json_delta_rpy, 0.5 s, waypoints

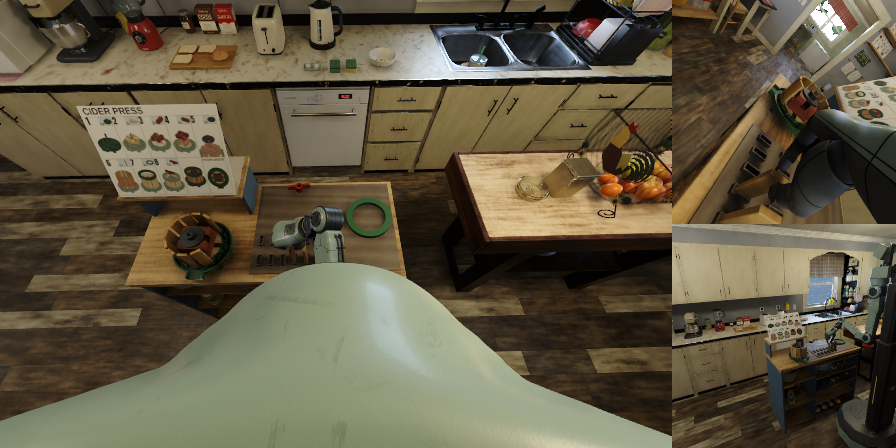R 453 170 956, 17 6 -98, 1 100 6, 9, tips 20 36 148, 21 77 150, 8 52 89, -14 48 80. Base. Camera 97 2 1743, 50 1 -87, 3 -100 0

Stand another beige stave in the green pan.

{"arm": {"position": {"x": 0.1, "y": 0.1, "z": -11.7}, "rotation": {"roll": 0.1, "pitch": -0.2, "yaw": 0.4}, "grip": 0.05, "thumb": {"thumb_x": 0.0, "thumb_y": 4.0, "thumb_z": 0.0}, "index": {"index_x": 0.0, "index_y": -3.0, "index_z": 0.0}, "middle": {"middle_x": 0.0, "middle_y": 0.1, "middle_z": -0.2}, "ring": {"ring_x": 0.0, "ring_y": 0.2, "ring_z": -0.4}}, "base": {"forward": 0.0, "left": 0.0, "turn_left": 0.1}}
